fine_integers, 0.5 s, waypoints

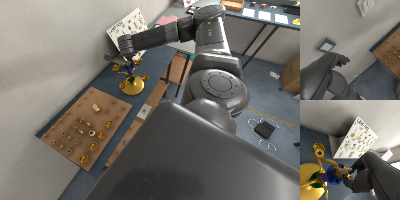R 453 -475 216, -6 -25 -97, 82 -57 10, 3, tips 16 34 125, 16 59 126, 7 45 63, -10 43 56, -22 42 51. L 445 242 541, -26 0 -97, -97 0 26, 96, tips 15 12 123, 21 -106 124, 4 -106 125, -13 -107 122, -28 -104 102. Base. Head -55 57. Camera 32 -58 697, 31 -45 -84, -82 -58 0
45297,-47535,21604,26050,13425,-2519,261,1553,3425,12475,1593,5858,12609,675,4515,6304,-996,4341,5552,-2196,4172,5074,44462,24208,54104,20804,-20801,-2742,9600,1503,1198,12309,2111,-10565,12424,398,-10618,12530,-1256,-10691,12154,-2815,-10439,10221,0,0,0,-9579,9944

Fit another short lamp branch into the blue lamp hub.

45344,-47547,21406,26051,13412,-2531,1404,1532,2712,12379,1493,6524,12510,675,4565,6781,-994,4175,5965,-2151,4008,5385,44511,24147,54102,20809,-20802,-2766,9600,1502,1197,12309,2111,-10565,12424,398,-10618,12530,-1256,-10691,12154,-2815,-10439,10221,-2,-6,1,-9577,9943
